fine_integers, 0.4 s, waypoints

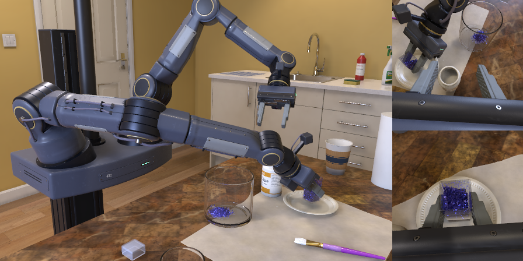R 652 265 51, 28 70 -65, 93 -37 0, 36. L 503 276 218, 24 -67 -70, -94 -34 0, 59. Camera 978 -615 457, -63 73 -26, 75 66 1
65225,26527,5108,-20684,-14002,-9503,3564,50325,27571,21817,20862,-14703,8732,5946

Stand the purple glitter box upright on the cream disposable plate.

65244,26631,4919,-20690,-14024,-9520,3301,50329,27545,21796,20860,-14703,8728,5946
